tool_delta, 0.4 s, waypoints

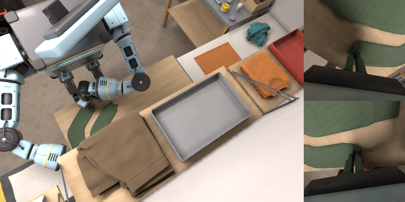R -253 1214 92, -8 99 13, 52 15 -84, 6. L -272 1213 408, -7 99 -13, -40 -15 -90, 9. Base. Camera 1988, 10 93 35, 99 -10 0

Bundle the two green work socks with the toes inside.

R499495505503500500501 L500504502497500500501
